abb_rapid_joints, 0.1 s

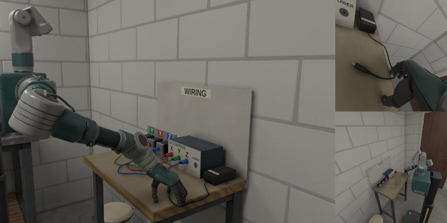R joints 92 112 -119 117 -144 47 -102, 334 -527 15, 4 4 -100, 70 -71 1, 63, tips 15 8 124, 21 86 125, 4 86 125, -13 86 121, -28 88 109. Torso joints 719. Base. Camera -237 -1168 459, 65 74 -16, 75 -66 1
MoveAbsJ [91.6,111.5,-119.3,116.6,-143.7,46.7,-102.0], vmax, fine, tool0;
g_MoveTo 62.7;
Set_thumb [14.9,8.2,124.1];
Set_index [20.9,85.7,125.1];
Set_middle [4.3,86.1,125.2];
Set_ring [-12.6,86.1,121.4];
Set_little [-27.8,87.8,108.9];
Set_torso [719.1];
Set_base [0.0,0.0,0.0];

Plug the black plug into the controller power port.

MoveAbsJ [91.0,112.2,-117.7,117.1,-142.3,47.7,-103.2], vmax, fine, tool0;
g_MoveTo 62.9;
Set_thumb [15.2,7.5,124.3];
Set_index [20.9,85.7,125.0];
Set_middle [4.3,85.8,125.1];
Set_ring [-12.5,85.6,121.3];
Set_little [-28.6,87.9,109.3];
